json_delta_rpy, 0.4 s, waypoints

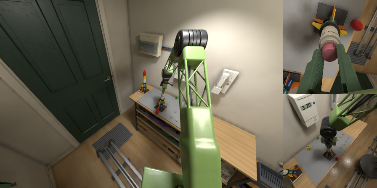R 908 120 263, 0 0 -100, -100 3 0, 23. Base. Camera 24 210 931, 76 14 -63, 18 -98 0

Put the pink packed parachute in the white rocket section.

{"arm": {"position": {"x": 0.1, "y": 0.0, "z": -9.1}, "grip": 0.00}}
